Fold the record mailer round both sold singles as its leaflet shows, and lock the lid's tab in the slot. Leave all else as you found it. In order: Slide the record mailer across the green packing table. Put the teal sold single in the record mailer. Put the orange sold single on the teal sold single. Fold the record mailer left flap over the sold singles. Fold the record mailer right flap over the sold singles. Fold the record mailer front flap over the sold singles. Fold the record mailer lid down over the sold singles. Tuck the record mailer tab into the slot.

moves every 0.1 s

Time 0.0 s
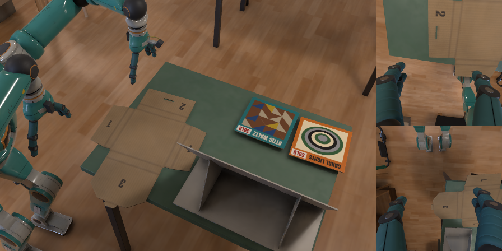C551 R404715421499600500537500593126t500425646i512574647m488574647e379670352 L461730505500600500463499407126t500575645i512426647m488426647e407689554

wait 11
B500501499
B500503499
B499505498
B499507497
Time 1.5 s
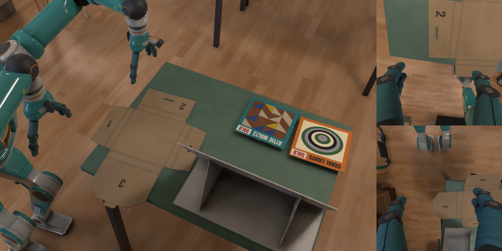C551 R404715422499600500537500593126t500425646i512574647m488574647e379670352 L462730505500600500463500407126t500575645i512426647m488426647e408689554

B499508497
B499509496
B499510495
B498512495
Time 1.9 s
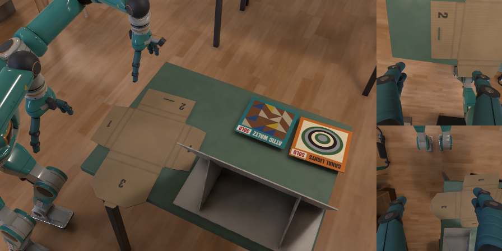C551 R405715425499600500538500592126t500425646i512574647m488574647e379670355 L464730507500600500462500408126t500575645i512426647m488426647e410689557

B498514494
B498515493
B498516493
B498518493
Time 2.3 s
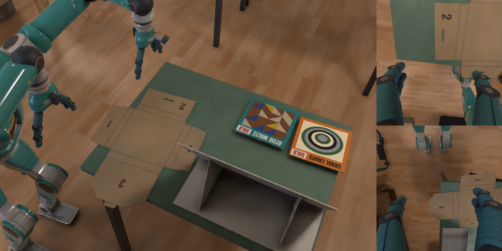C551 R406715429499600500540500592126t500425646i512574647m488574647e379670361 L466730511500600500460500408126t500575645i512426647m488426647e414689562

B498519492
B498521491
B497522490
B497523490
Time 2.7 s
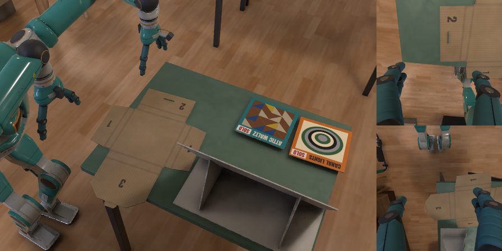C551 R408715436499600500542500591126t500425646i512574647m488574647e379670368 L470730515500600500457500409126t500575645i512426647m488426647e419689568

B497524490
B497526489
B497527488
B497528488
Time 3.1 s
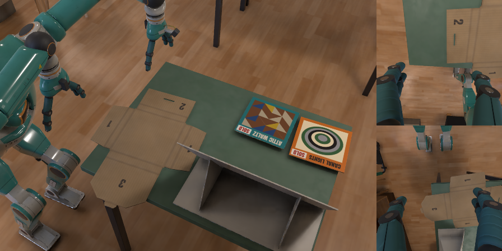C551 R410715443499600500545500589126t500425646i512574647m488574647e379670376 L475730521500600500455500411126t500575645i512426647m488426647e426689575

B496529487
B496530487
B496531486
B496533486
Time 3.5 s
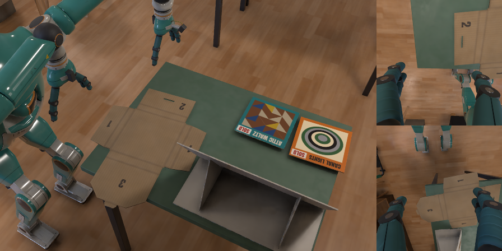C551 R413715452499600500549500587126t500425646i512574647m488574647e379670386 L481730527500600500451500413126t500575645i512426647m488426647e434689583

B496534486
B496534486
B496535485
B496535484
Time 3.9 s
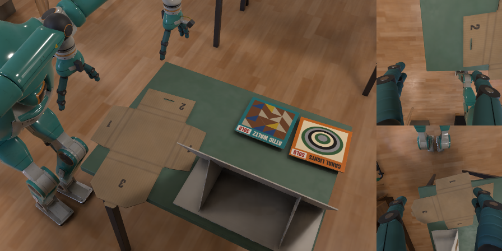C551 R418715463499600500553500585126t500425646i512574647m488574647e381670398 L489730534500600500447500415126t500575645i512426647m488426647e444689592

B496536484
B496537484
B496538483
B496539483
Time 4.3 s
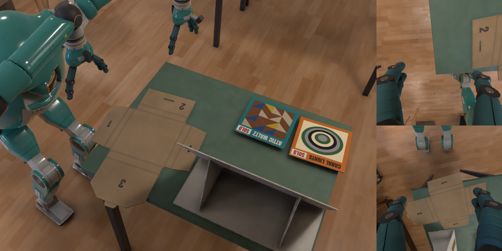C551 R423715473499600500557500582126t500425646i512574647m488574647e382670411 L497730541500600500443500418126t500575645i512426647m488426647e456689601

B496539483
B495540483
B495540483
B495540483
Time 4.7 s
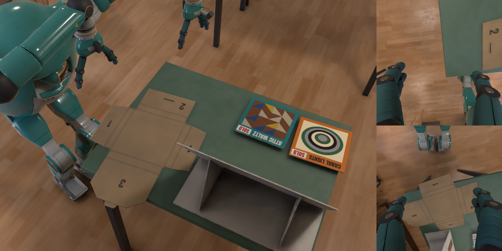C551 R428715484500600501561500579126t500425646i512574647m488574647e385670424 L507730548500600500439500421126t500575645i512426647m488426647e468689610

B496540483
B496541482
B495541482
B495541482
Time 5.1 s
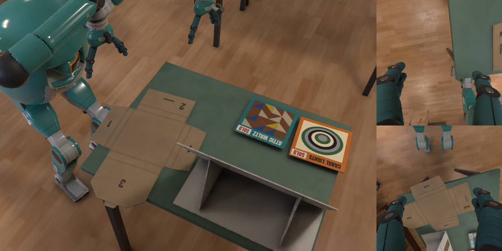C551 R435715495499600501565500576126t500425646i512574647m488574647e389670437 L517730555500600500435500424126t500575645i512426647m488426647e481689619

B495541482
B495541482
B495542482
B496542482
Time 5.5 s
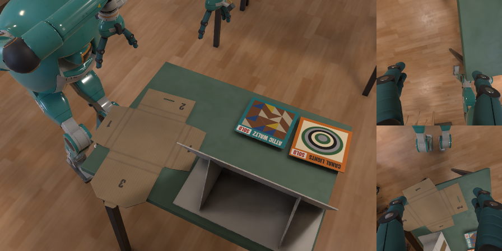C551 R442715506500600501569500572126t500425646i512574647m488574647e393670451 L527730561500600500431500428126t500575645i512426647m488426647e495689627

B496541482
B495540483
B495541483
B495541482
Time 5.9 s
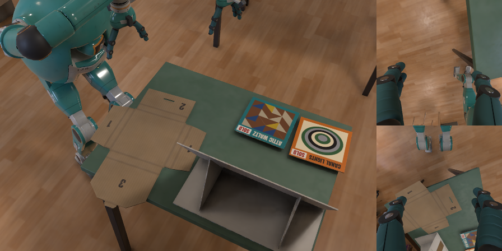C551 R450715516500600501573500568126t500425646i512574647m488574647e398670464 L538730567500600500427500432126t500575645i512426647m488426647e510689635

B496540482
B496539483
B496539483
B495539483
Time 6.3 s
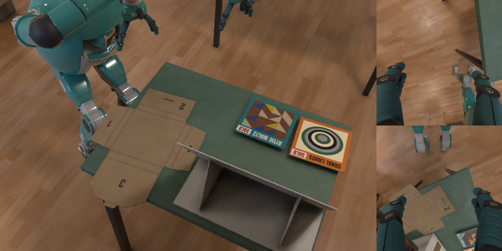C551 R458715526500600501577500564126t500425646i512574647m488574647e403670476 L548730572500600500423500436126t500575645i512426647m488426647e524689641

B495538484
B495538484
B496537484
B496536484
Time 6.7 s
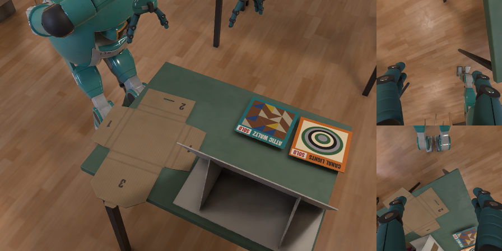C551 R467715535500600501580500560126t500425646i512574647m488574647e409670488 L559730577500600500420499440126t500575645i512426647m488426647e538689646

B496535485
B496534485
B496533485
B496533486
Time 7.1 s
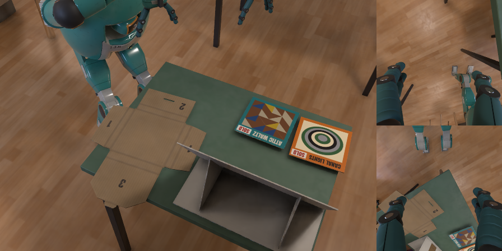C551 R474715542500600501582500557126t500425646i512574647m488574647e415670498 L568730580500600500418500443126t500575645i512426647m488426647e551689651

B496532487
B497530487
B497529487
B497529487
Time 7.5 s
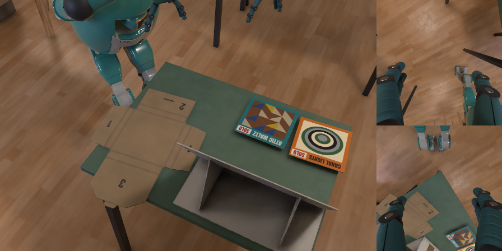C551 R482715549500600501585500553126t500425646i512574647m488574647e420670507 L577730582500600500415500447126t500575645i512426647m488426647e562689654

B497528488
B497526489
B497525489
B497523490
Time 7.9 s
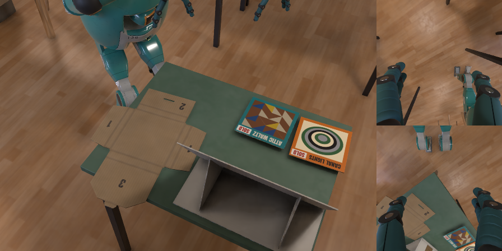C551 R488715554500600501586500550126t500425646i512574647m488574647e425670515 L585730584500600500414499450126t500575645i512426647m488426647e572689656

B497522490
B497521491
B497520491
B498519492
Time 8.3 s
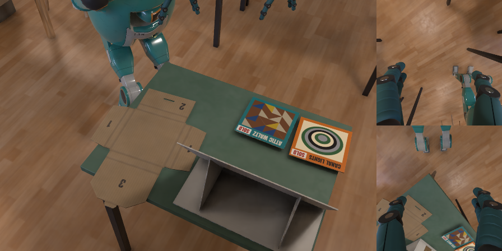C551 R494715559500600501588500548126t500425646i512574647m488574647e430670521 L591730586500600500412499452126t500575645i512426647m488426647e581689658

B498517493
B498516493
B498514494
B499512495
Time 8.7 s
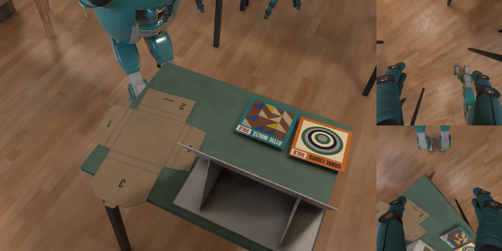C551 R498715562500600501589500546126t500425646i512574647m488574647e433670525 L596730587500600500411499454126t500575645i512426647m488426647e587689659

B499511495
B499510496
B499508496
B499507497
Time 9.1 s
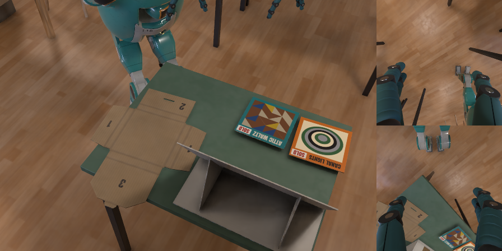C551 R500715563500600501589500545126t500425646i512574647m488574647e435670528 L599730587499600500411499455126t500575645i512426647m488426647e591689660

B499505498
B499504499
hold
B500501499
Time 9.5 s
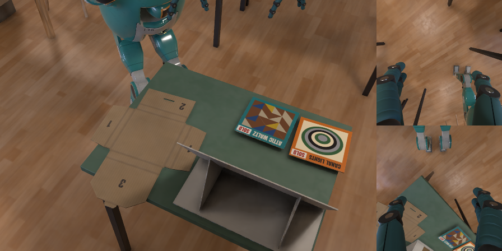C551 R501715564500600501590500545126t500425646i512574647m488574647e436670529 L600730588499600500410499456126t500575645i512426647m488426647e592689660

B501502498
B503504496
B504507493
B505510491
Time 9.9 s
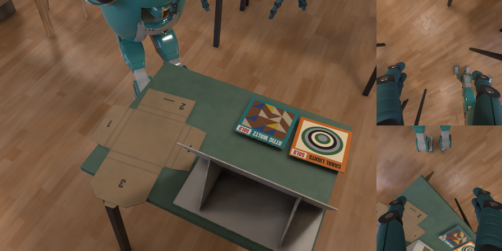C551 R502715563500600501590500543126t500425646i512574647m488574647e436670529 L601730586500600500410500457126t500575645i512426647m488426647e594689658

B507513489
B509516486
B510518483
B511520482
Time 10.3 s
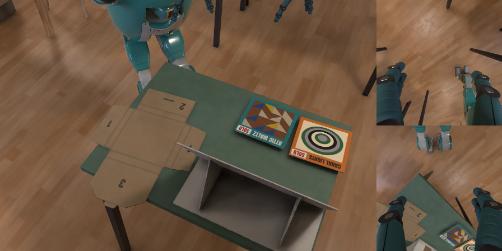C551 R506715561500600501592500540126t500425646i512574647m488574647e439670529 L606730579500600500408500460126t500575645i512426647m488426647e602689652

B513522480
B514524477
B515527475
B517529474
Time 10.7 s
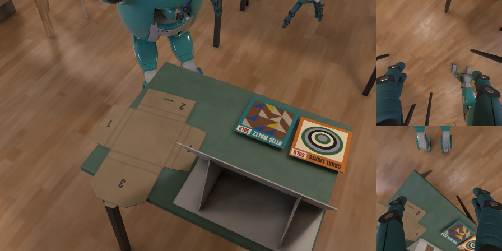C551 R513715557500600501594500533126t500425646i512574647m488574647e444670530 L613730568500600500406500467126t500575645i512426647m488426647e614689641

B518530472
B519532470
B519533469
B520535468
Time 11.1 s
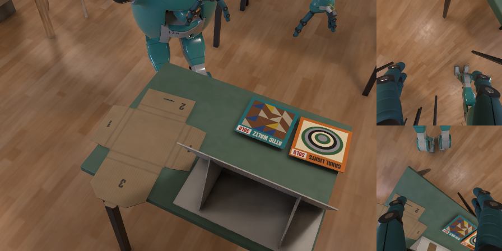C551 R521715550500600501597500525126t500425646i512574647m488574647e450670530 L622730553500600500403500475126t500575645i512426647m488426647e630689625

B521536467
B522537466
B522538465
B523538464
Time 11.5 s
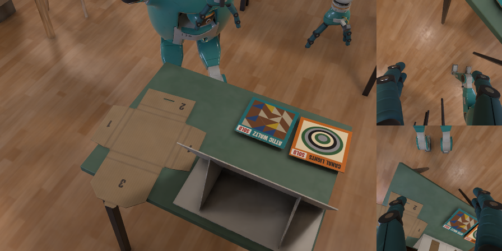C551 R530715542500600501599500515126t500425646i512574647m488574647e457670529 L630730534500600500401500485126t500575645i512426647m488426647e646689606

B523539464
B523539464
B523539464
B523539464
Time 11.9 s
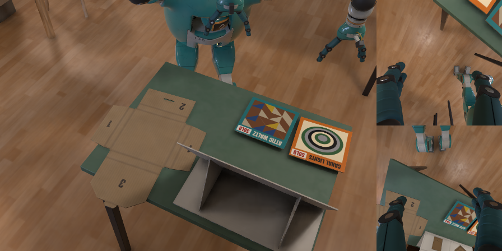C551 R538715532500600501600500504126t500425646i512574647m488574647e464670527 L637730514499600500400499496126t500575645i512426647m488426647e660689583

B523539464
B523539464
B523538465
B522537465
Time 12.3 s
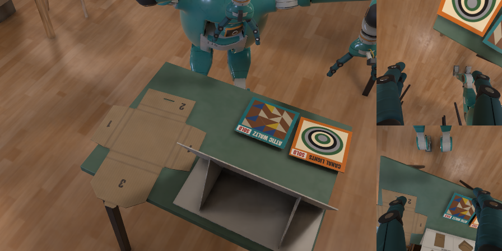C551 R545715522500600501600500493126t500425646i512574647m488574647e471670525 L642730492499600500400499507126t500575645i512426647m488426647e672689559

B521535467
B520534468
B519533469
B518532471
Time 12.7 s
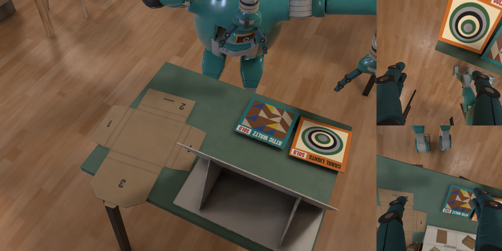C551 R550715512500600501599500483126t500425646i512574647m488574647e476670522 L643730473500600500401499517126t500575645i512426647m488426647e680689536

B517530472
B516528474
B515526476
B514525478
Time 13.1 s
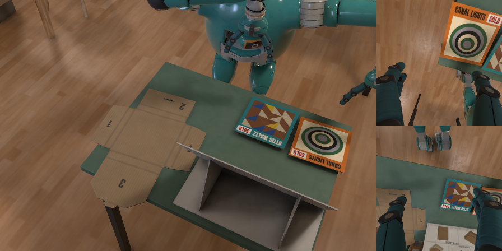C551 R553715504500600501597500475126t500425646i512574647m488574647e481670520 L643730457500600500403500525126t500575645i512426647m488426647e685689517

B513522480
B512520482
B510517484
B508514486
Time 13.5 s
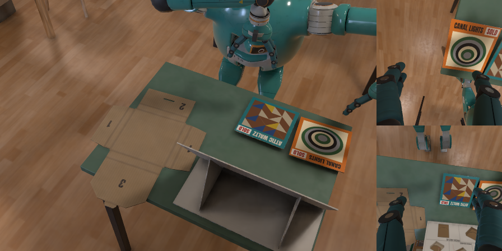C551 R556715497500600501595500470126t500425646i512574647m488574647e484670517 L643730446500600500405499530126t500575645i512426647m488426647e688689504

B506512489
B505510491
B504507494
B502504497
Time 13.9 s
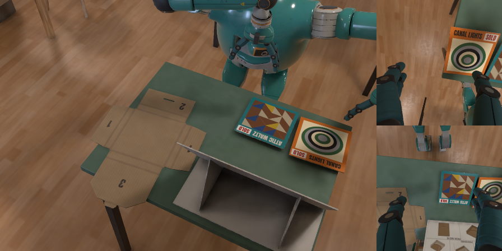C551 R557715494500600501595500467126t500425646i512574647m488574647e486670516 L642730441499600500406499533126t500575645i512426647m488426647e689689497

hold
hold
hold
hold
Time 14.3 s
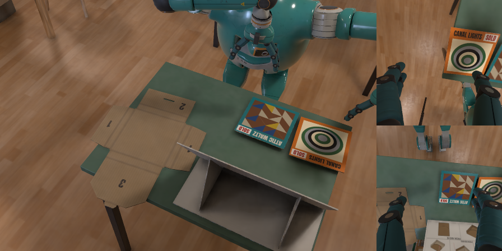C551 R557715494500600501594500467126t500425646i512574647m488574647e486670516 L642730441500600500406500533126t500575645i512426647m488426647e689689497

R486505500497500500500t500501500i500499500m500499500 L482502504498501502500t500498500i500502500m500502500
R472509501494499499500t500510500i500490500m500490500 L463504509496501504500t500490500i500510500m500510500
R460513501494499498500t500512500i500488500m500488500 L449504513496501505500t500488500i500512500m500512500
R455515500494499499500t500511499i500489499m500489499 L443505514496501506500t500489500i500511500m500511500
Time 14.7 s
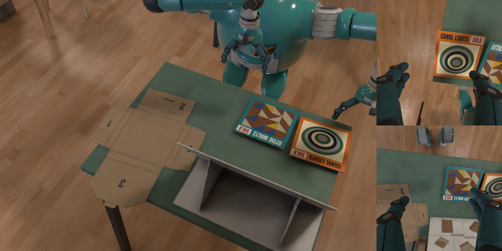C551 R546718494502600494595496468115t500433646i512565647m488565647e475673521 L629731444495600496406497534115t500567646i512435647m488435647e687688494

R454515498494499499500t500508499i500490499m500490499e457513527 L440506513496502506500t500492500i500511500m500511500
R455515497493499499500t500506500i500489500m500489500 L439506512496502506500t500494500i500511500m500511500
R454515497493499499500t500506500i500488500m500488500 L439506512496501506500t500495500i500511500m500511500e474489479
R454515496494499499500t500506500i500488500m500488500 L439507511496501506500t500494500i500511500m500511500e470489478
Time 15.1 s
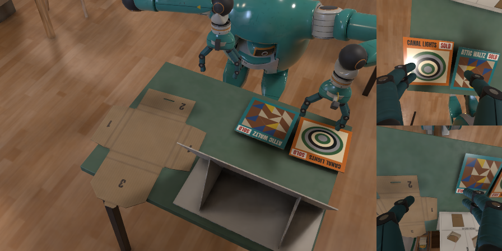C551 R526725493504599484595491470093t500442646i512552647m488552647e457680533 L602734449487599490407491536093t500558646i512448647m488448647e678685486

R454515494494500499500t500507500i500495500m500495500 L439506510496502506500t500493500i500504500m500504500e468490478
R454515493493500499500t500508500i500496500m500496500 L438507509496502506500t500492500i500504500m500504500
R455515492493499499500t500508500 L438506507496501506500t500492500i500503500m500503500
R455515491494499499500t500504501i500493500m500493500 L439506506496501506500t500500499i500504500m500504500
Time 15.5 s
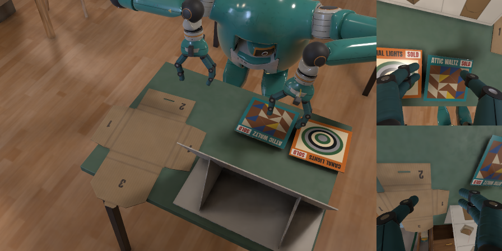C551 R506731489506596474595486472077t500451646i512546647m488546647e444688550 L575737453479597485409486539078t500549646i512454647m488454647e661681475

R455515489494499499500t500499500i500499500m500499500 L439507505495502506500t500490500i500512499m500512499e454495482
R456514487493499499500t500501500i500497500m500497500 L439507504495502506500t500498500i500501500m500501500e452495485
R456514486493500499500t500513498i500491499m500491499 L438506503495501506500t500493500i500504500m500504500e449498487
R456514485493500499500t500503500i500502500m500502500 L438507501496501506500t500501499i500495500m500495500e448501490
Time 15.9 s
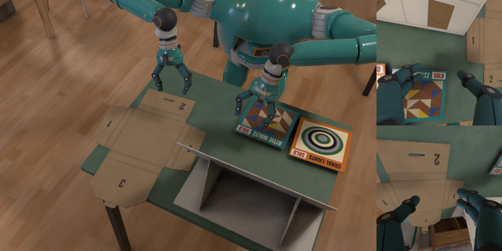C551 R487738483509593465595482475069t500455646i512541646m488541646e438693564 L548740455471593479411482542068t500544646i512459647m488459647e640680468

R457514483493499499500 L439508499496502506500
R458514481493499499500 L439508497495502506500t500502500
R459513478493499499500 L439508494495501506500
R460513476493500499500i500501500m500501500 L439507490495501506500
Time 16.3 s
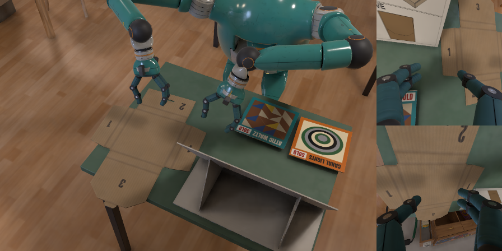C551 R469744475511589456595478478072t500455646i512544647m488544647e436696571 L521743454463589474414477545072t500545645i512456646m488456646e617683466

R462513473493500499500 L440508486495501505500e451512505
R464512471493499499500 L441508483495501505500e452515508
R466511468493499499500 L443508477495502506500e454519510
R469510466493500499500e501509482 L447509471495502506500
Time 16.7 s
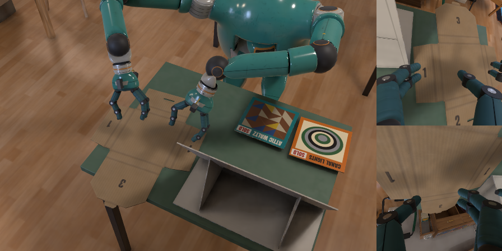C551 R453749462514584448595473482072t500455646i512544647m488544647e436700567 L495747447456584470417474549072t500545646i512456646m488456646e595690469

R473509465493500500500e503507477 L455508465495501505500
R477507466494499500500e504509475 L462506462496501505500
R483505469494499499500 L471507463496501505500
R488503474494500499500 L480503466495501505500
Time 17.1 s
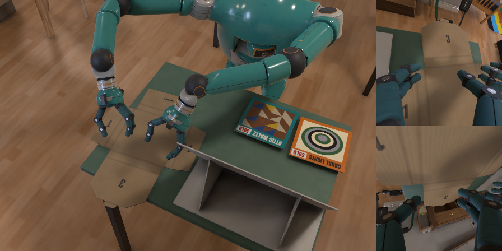C551 R443752447516579441594470485072t500455646i512544647m488544647e438704557 L477750433449580467420471552072t500545646i512456646m488456646e578702476

R492503482495500500500 L489502475496501504500
R496501490497500500500 L496502485497500503500
L499501493
R500500499
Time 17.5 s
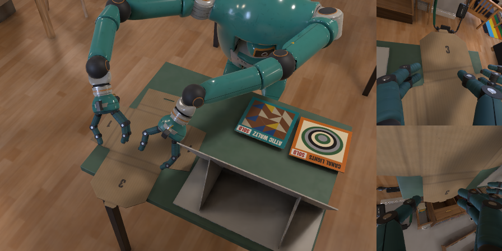C551 R441753442516576437594469487072t500455646i512544647m488544647e438706554 L474751426446576464421469553072t500545646i512456646m488456646e573706479

hold
hold
R500502500 L500502500
R502512500 L499512501
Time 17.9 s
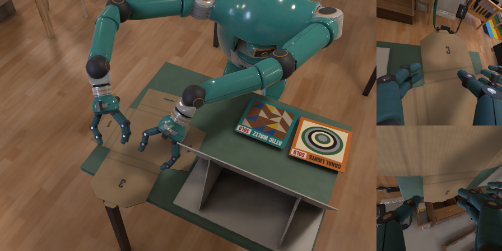C551 R441754441516576437594469487072t500455646i512544647m488544647e438706553 L474752425446576463421469553072t500545646i512456646m488456646e573706479

R504523500 L498524502501500499500
R504526500 L498526503
R503521502 L498520504
R503511504 L497511506
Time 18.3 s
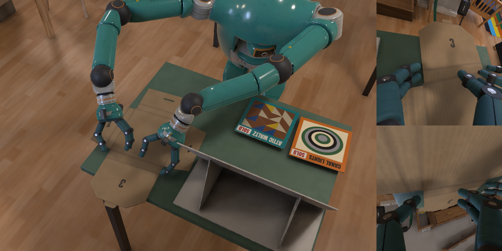C551 R442763442516576437594469487072t500455646i512544647m488544647e438710554 L473761427446576464421469553072t500545646i512456646m488456646e572711480

R503504508501500500500 L496504510
R501502517503501499500 L495502518503501499500
R498501527506502497500 L495501525506502498500
R498501538508503496500t500499499 L495501535508503497500
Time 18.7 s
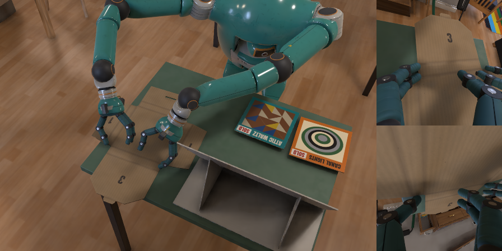C551 R442763451516579441593468483071t500456646i512544647m488544647e437708559 L471761435447579469421469553072t500545646i512456646m488456646e572710480

R499501546510504495500e496483530 L495502542510504497500
R500501549511504495500 L496502544511504496500m500499501
R502500548511504494500t500497500 L498502544512504495500
R503500547511504494500 L500502544512504495500
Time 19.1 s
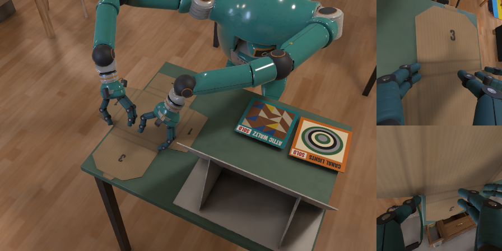C551 R443763472519586452590465473072t500455645i512544647m488544647e435702573 L470761454451586484422466553072t500545646i512456646m488456647e571707481

R505500546511504494500 L502503543511504495500
R507500544511504494500 L504503542511504495500
R509500543511503494500t500498501 L506503542512504495500
R511501542510503494500 L508503540512503495500
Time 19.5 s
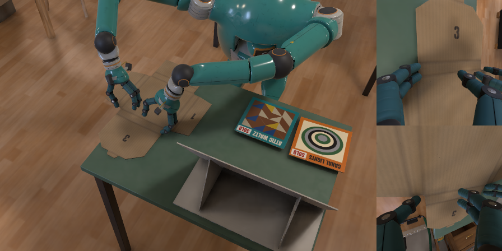C551 R446763491523591465585464462073t500454645i512544647m488544647e436697585 L473761472458591500423464552072t500545646i512456646m488457647e571706481

R512501540510504494500 L509503538511503495500m500498500
R512501534508503495500 L508503532509503495500m500497500
R509500524506502496500 L507502524507503496500
R504494511504501497500 L504496511
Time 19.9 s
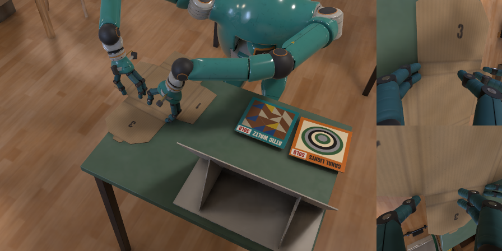C551 R450762504527593474581463455073t500454646i512544647m488544647e438693594 L476761484464593512422463551072t500545646i512456646m488456647e572706480

R502487501 L505489501
R512480495t500501500 L515480495502500500500m500499500
R526476492501499500500 L528475494502499500500m500501500
R543478489e499500494 L544477491e543480474
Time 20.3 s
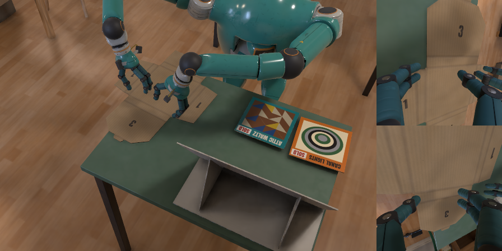C551 R458753502528593475581463455073t500454646i512544647m488544647e438693593 L484753482464592513422462550073t500545646i512456646m488455647e578702476

R555483486501499499500e497502480 L556483489501499499500
R559489486e495505471 L562488489502499499500
R561490484501498499500e496504464 L563491489502499499500
R560494486e498506459 L563495489502499498500
